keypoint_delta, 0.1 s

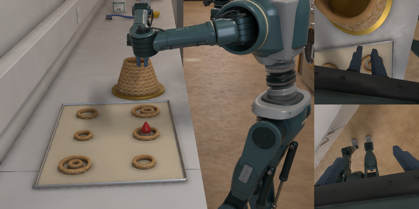R 266 468 1969, 0 100 0, 57 0 82, 110. L -67 533 1788, -1 100 0, 95 1 -32, 20. Base. Camera 689, -1 37 93, 100 1 0

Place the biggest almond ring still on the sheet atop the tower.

R500500500 L488527454502500499501500497 B500500500
